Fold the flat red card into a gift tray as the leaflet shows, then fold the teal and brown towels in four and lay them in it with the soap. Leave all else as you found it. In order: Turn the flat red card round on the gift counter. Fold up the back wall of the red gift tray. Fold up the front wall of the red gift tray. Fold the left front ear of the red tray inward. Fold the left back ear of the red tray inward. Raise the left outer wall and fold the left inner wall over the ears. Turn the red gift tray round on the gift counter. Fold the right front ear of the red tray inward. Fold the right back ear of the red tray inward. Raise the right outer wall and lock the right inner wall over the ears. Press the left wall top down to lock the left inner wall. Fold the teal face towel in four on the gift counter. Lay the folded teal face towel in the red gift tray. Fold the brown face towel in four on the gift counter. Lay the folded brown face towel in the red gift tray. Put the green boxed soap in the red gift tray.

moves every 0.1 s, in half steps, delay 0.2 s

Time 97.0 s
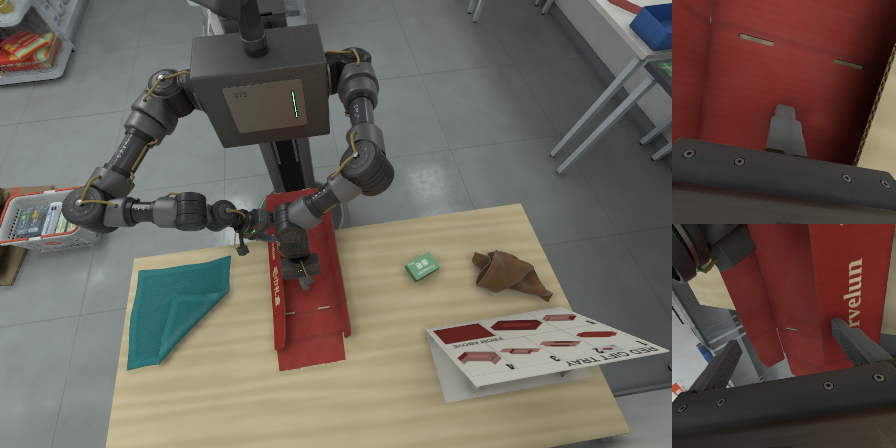C563 R456726359570571511430570489110e347670348 L471747320505595468401500484000e516648360

R463496491
R466500491
R468502491
R471504492
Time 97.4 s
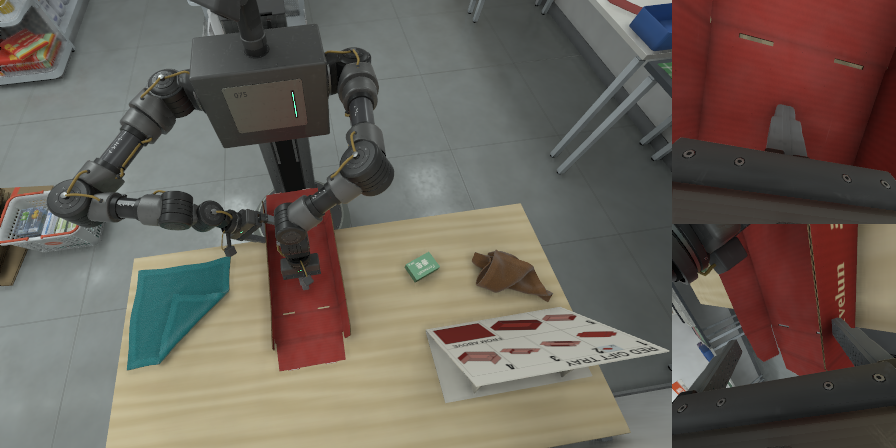C563 R448724358570571511430571489110e339667352 L471747320505595468401500484000e516648360

R473504491501500502500 L498518501
R473504488499500508500 L498506501
R472504486498500517500 L501494502
R473502488497500522500 L506490501
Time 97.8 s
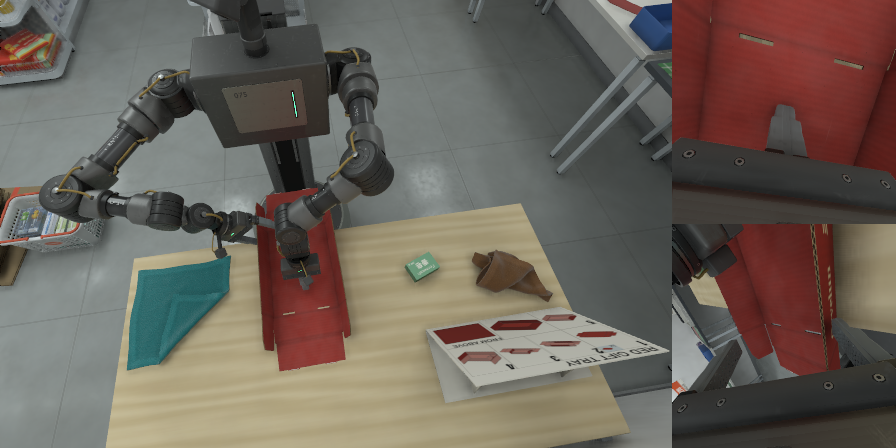C563 R442725356569571511429570489110e333667355 L471747320505595469401500484000e516648360

R474498489495500524460 L512490503
R473496488495500524460 L514494505
R472498486497500522460 L515496503
R472500486497500522460 L514498502
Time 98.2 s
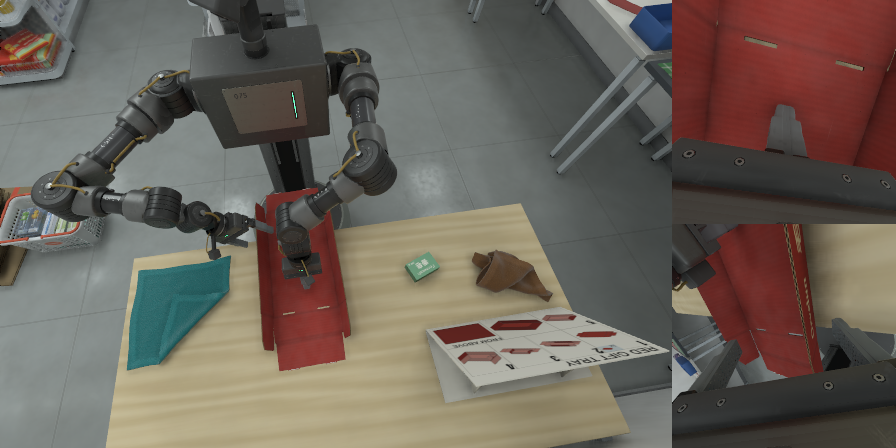C563 R435725353557582509419558488109e334661354 L473745321505595469401500484000e517647361

R472498486497500522460 L513496500
R472496486495500524460 L514496502
R470496487495500524460 L515496503
R470498487495500524460 L515498503
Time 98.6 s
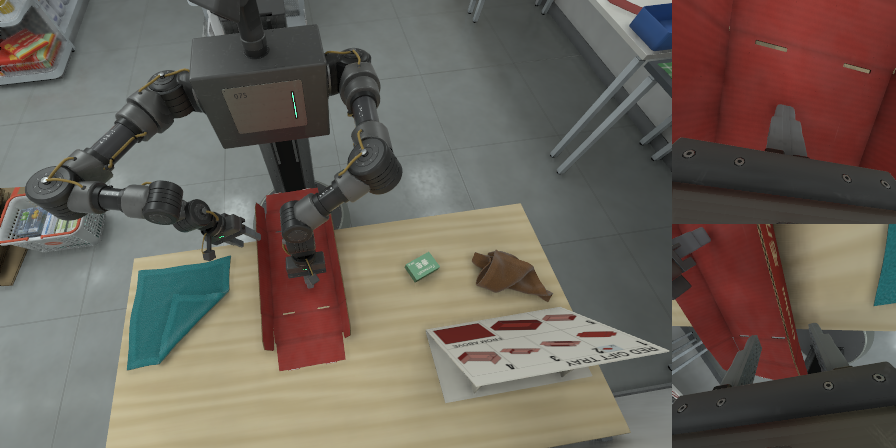C563 R429724351543590507411544487051e338654351 L476744321505595469401500484000e520646361

R474498489497500522470e526464491 L512498503
R484498492 L508498501
R495498496499500506500
hold
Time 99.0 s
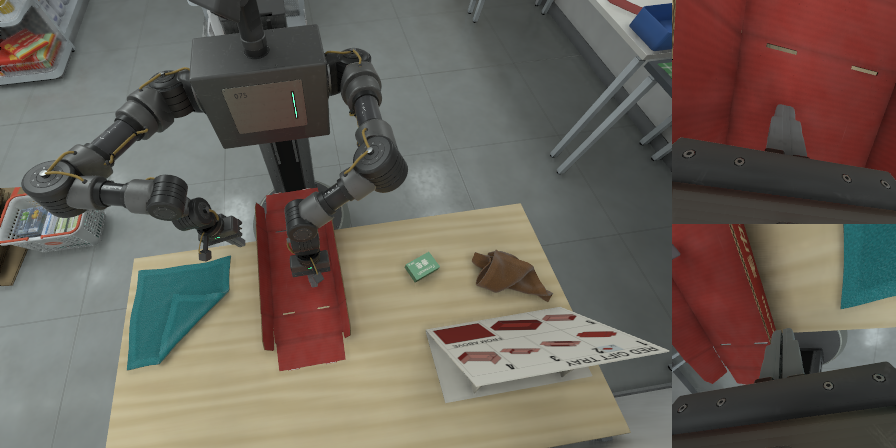C563 R424723348528596504405529486000e344646349 L479744321505595469401500484000e523645361

hold
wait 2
R501502502
R501502502
R501502502
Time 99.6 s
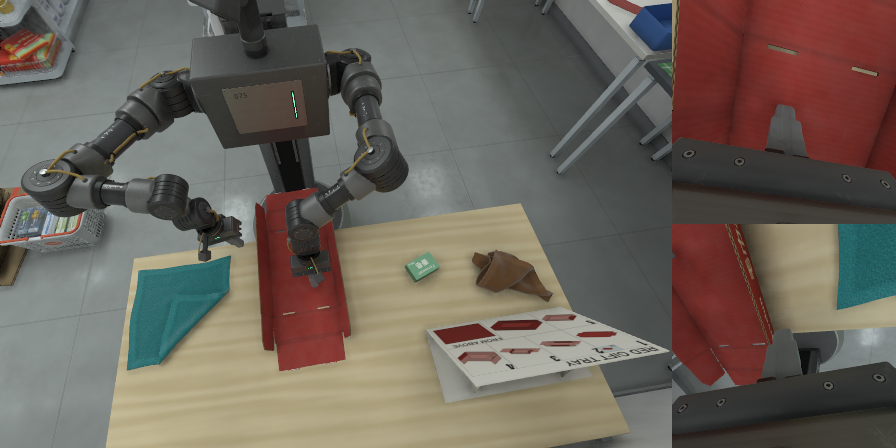C563 R423723348527596504405527486000e345645349 L479744321505595469401500484000e524645361

hold
hold
hold
B496500500
B485500500
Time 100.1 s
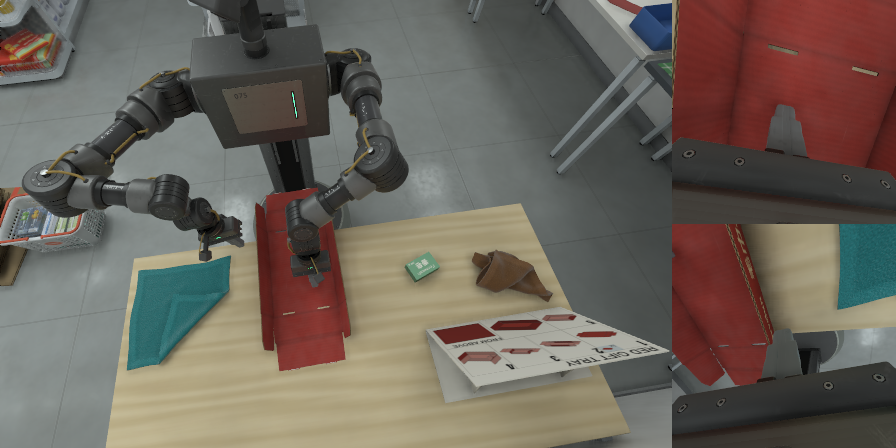C563 R423724348527596504405527486000e345645349 L479744321505595469401500484000e524645361

B470500500
B456500500
B448500500
B444500500
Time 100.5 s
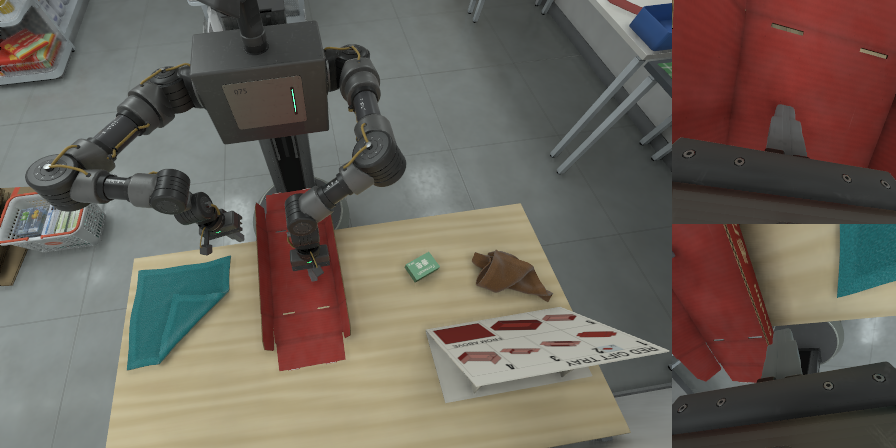C563 R422724355527596505405528486000e344645355 L478745329505595470401500484000e523645368

B446500500
B452500500
B465500500
B480500500
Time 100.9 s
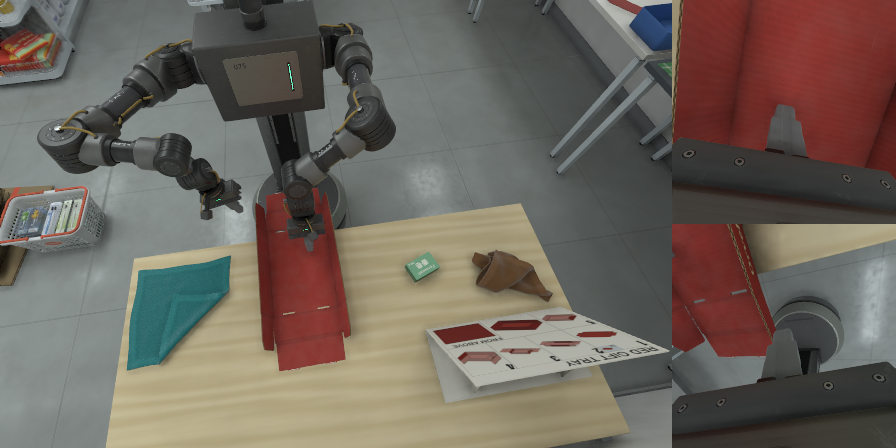C563 R418723383527596504405528486000e340645383 L474744356505595469401500484000e518645396

hold
hold
hold
hold
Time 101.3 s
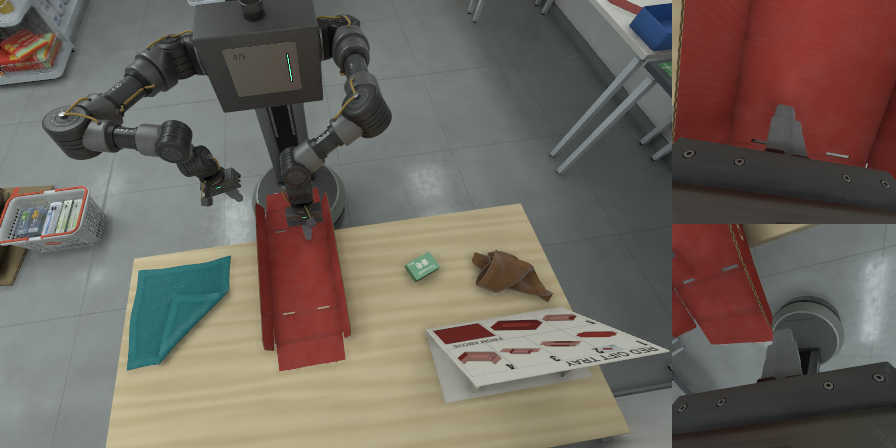C563 R418724387527596504405528486000e339645388 L473744361505595469401500484000e518645401

hold
hold
hold
hold
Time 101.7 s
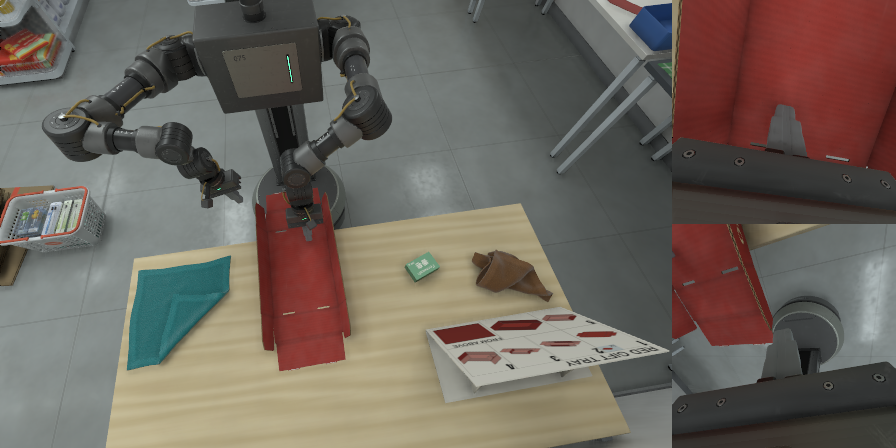C563 R418723387527596504405528486000e339645388 L473744361505595469401500484000e518645401

R504508495 L506500475
R507514492500500497500 L509498453
R510520490 L512500440
R509520488500500497500 L512502440
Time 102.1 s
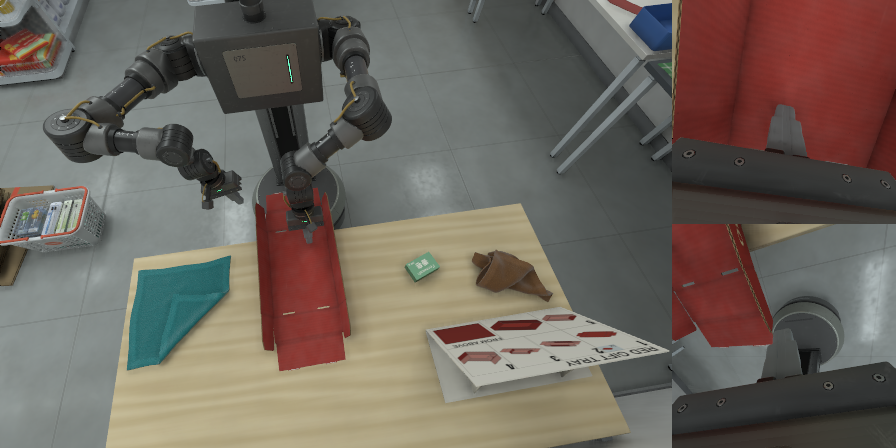C563 R418725387527596504405528486000e339646388 L474744357505595469401500484000e518645401

R508520491500500497500 L512500440
R508520494500500497500 L512500440
R509520496 L512500440
R510520497 L512500440
